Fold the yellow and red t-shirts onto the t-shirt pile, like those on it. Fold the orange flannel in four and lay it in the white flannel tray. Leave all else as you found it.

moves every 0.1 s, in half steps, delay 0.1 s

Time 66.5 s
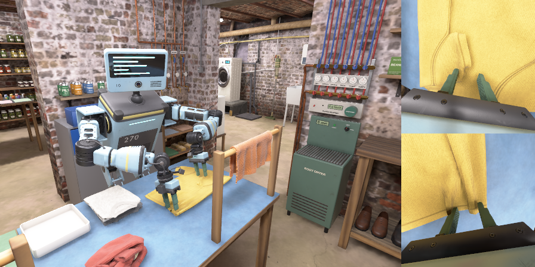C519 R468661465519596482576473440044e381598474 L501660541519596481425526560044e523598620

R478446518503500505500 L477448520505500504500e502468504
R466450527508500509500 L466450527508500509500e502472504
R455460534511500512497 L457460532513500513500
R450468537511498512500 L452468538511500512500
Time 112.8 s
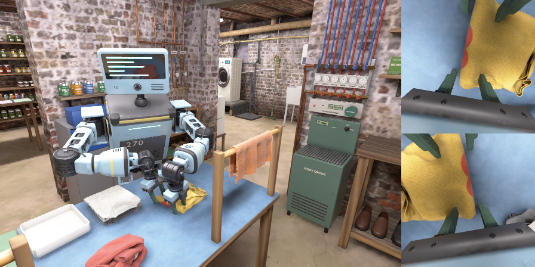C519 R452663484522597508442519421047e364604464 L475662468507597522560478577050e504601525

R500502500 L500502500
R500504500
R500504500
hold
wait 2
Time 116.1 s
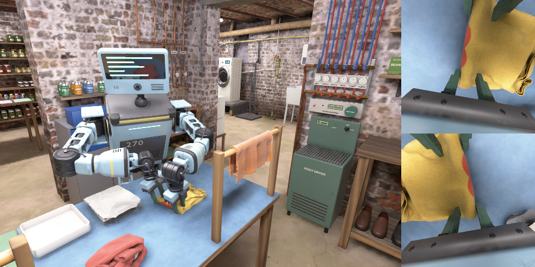C519 R452664484522597508442519421036e364604464 L475663468507597522560478577036e504601525

hold
hold
hold
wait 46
R500500500500500500496 L500500500500500500496
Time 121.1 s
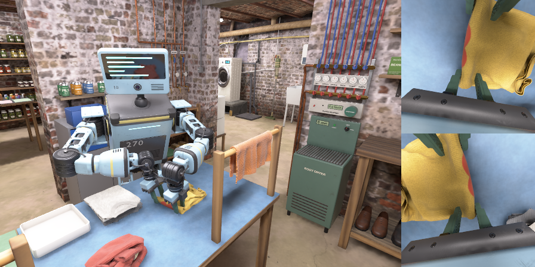C519 R452664484522597508442519421032e364604464 L476663468507597522560478577033e504601525

hold
R500500500500500500497 L500500500500500500497
hold
R501500498500500500496 L500500500500500500496
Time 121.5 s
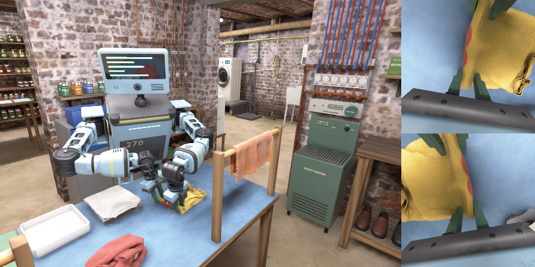C519 R452663484522597508442520421026e364604464 L476663468507597522560478577026e504601525

hold
R500500500500500500497 L500500500500500500497
hold
R500500500500500500496 L500502500500500500496
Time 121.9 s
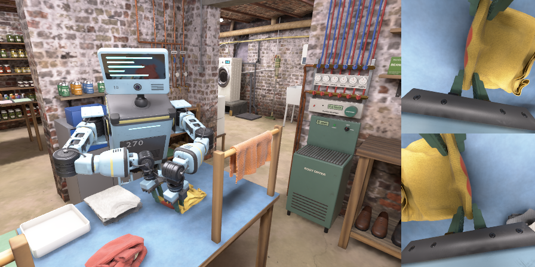C519 R452663484522597508442520421020e364604464 L476662468508597522560478577021e504601525

hold
L498500499499500502497
hold
hold
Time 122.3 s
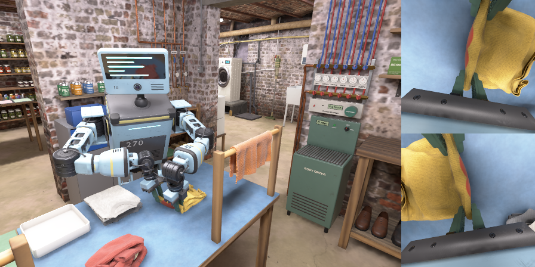C519 R452663484522597508442520421016e364604464 L475662468507597522560479577016e504601526

R500500500500500500496 L500502500500500500496
hold
R500500500502500501497 L500502500500500500496
hold
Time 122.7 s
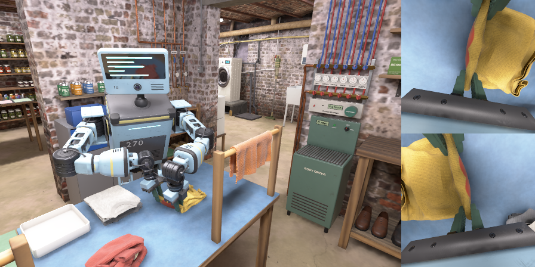C519 R452663484522597508442520421012e364604464 L475662468507597522560478577014e504601525

hold
R500502500500500500497
L501500498500500500497
R500500500 L501500498500500500497
L500500500500500500497
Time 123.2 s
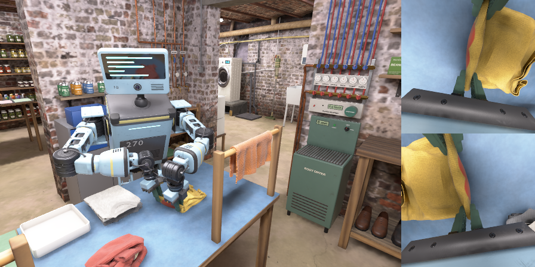C519 R452663484522597508442520421011e364604464 L476662468507597522560478577014e504601525

R500500500500500500497 L500502500500500500497
L500502500500500500497
L498502499500500500497
L498500499500500500497
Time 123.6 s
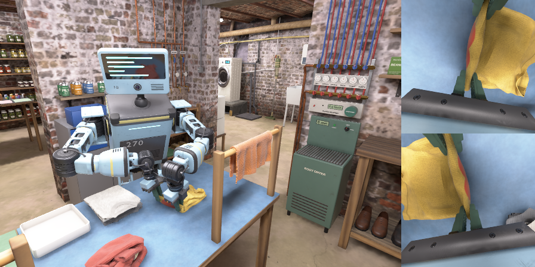C519 R452663484522597508442520421010e364604464 L475662468507597522559478577013e504601525

L501500498499500502497
L501502498499500502497
L500502500500500500497e498494499
L500502500500500500506
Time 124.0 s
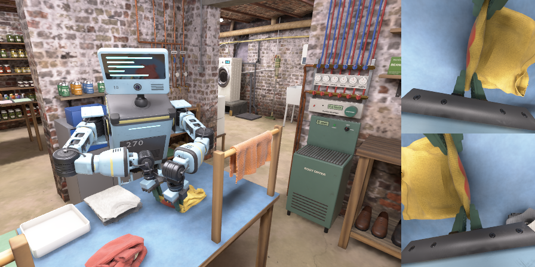C519 R452663484522597508442520421010e364604464 L475662468507597522560478577013e504600525

hold
hold
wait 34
R500488500499500502500 L500488500499500502500
R502472501 L500472500499500504500
